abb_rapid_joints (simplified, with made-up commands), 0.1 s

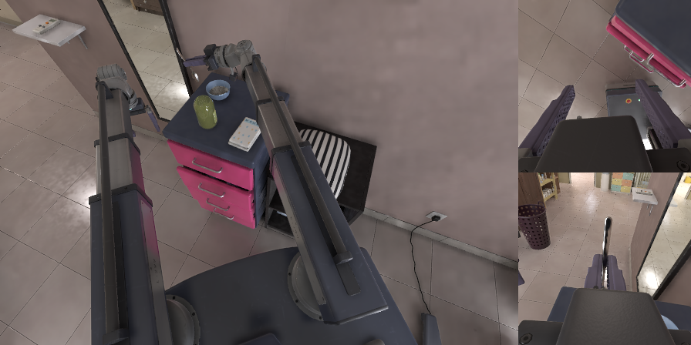R joints 2 138 138 68 -59 -78, 856 -12 276, 54 78 -32, 82 -57 0, 6. L joints 3 128 156 0 -90 -3, 733 210 114, 0 0 -100, 0 -100 0, 80. Torso joints 812. Camera 26 -20 799, 50 -16 -85, -30 -95 0
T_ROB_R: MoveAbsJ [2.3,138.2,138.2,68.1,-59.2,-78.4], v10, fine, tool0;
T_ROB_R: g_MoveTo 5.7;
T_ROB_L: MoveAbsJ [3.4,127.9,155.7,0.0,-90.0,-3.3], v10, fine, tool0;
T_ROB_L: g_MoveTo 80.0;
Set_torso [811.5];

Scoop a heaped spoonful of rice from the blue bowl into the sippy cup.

T_ROB_R: MoveAbsJ [1.1,149.3,149.3,60.6,-52.7,-71.2], v500, fine, tool0;
T_ROB_R: g_MoveTo 0.1;
